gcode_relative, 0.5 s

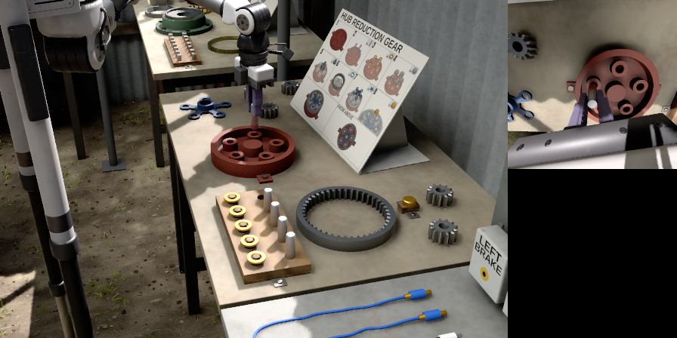R 632 -59 100, 0 0 -100, 0 -100 0, 17. Base. Camera -37 -1267 726, 42 76 -50, 87 -49 -1

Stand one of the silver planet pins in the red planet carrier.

G91 G1 X-1.5 Y-2.0 Z-12.5 A0.4 B0.3 C0.0 S8.2
